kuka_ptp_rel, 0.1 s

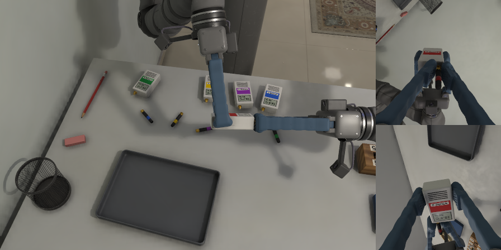R joints 16 10 -13 128 144 119 73, 560 -189 186, 71 5 -70, -70 11 -70, 44. L joints 72 14 -107 53 -146 -71 -154, 587 -118 189, -14 -99 -1, 61 -9 79, 8. Camera 914 -290 680, -57 6 -82, 12 99 -1

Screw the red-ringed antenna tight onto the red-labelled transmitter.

R: GRIP(32.7)
L: PTP_REL {A1 -0.69, A2 0.26, A3 1.62, A4 0.02, A5 -1.84, A6 0.14, A7 -7.96}
L: GRIP(0.0)
